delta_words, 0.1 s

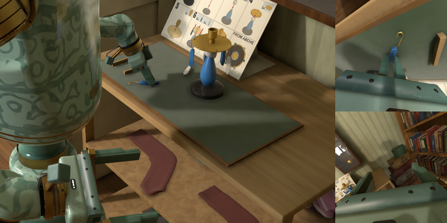R -18 572 635, 95 7 29, 27 25 -93, 110. L -17 902 1512, 45 89 3, -6 0 100, 13. Base. Camera 1656, 2 56 83, 100 -4 0

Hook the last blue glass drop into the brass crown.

L right 7 up 13 near 6 tipaway 1 cw 2 close 13 B500500500
